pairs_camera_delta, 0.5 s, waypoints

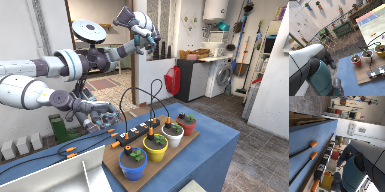R -135 126 634, 71 59 -38, 66 -37 65, 10, tips 24 37 133, 26 80 135, 9 54 93. L 11 -233 792, 15 95 29, -82 -5 58, 16, tips 24 -32 133, 26 -84 136, 9 -54 93. Base. Camera 455, 0 -92 -39

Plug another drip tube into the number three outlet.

R: position x=-58 y=-1 z=-4 rotation rx=+9.3 ry=-28.8 rz=+9.8 grip=-1 thumb thumb_x=+0 thumb_y=+0 thumb_z=+0 index index_x=+0 index_y=+1 index_z=+0 middle middle_x=+0 middle_y=-1 middle_z=+0 | L: position x=+0 y=+0 z=+0 grip=+1 thumb thumb_x=+0 thumb_y=+0 thumb_z=+0 index index_x=-1 index_y=+0 index_z=-1 middle middle_x=+0 middle_y=+0 middle_z=+0 | base forward=+0 left=+0 turn_left=+0.0
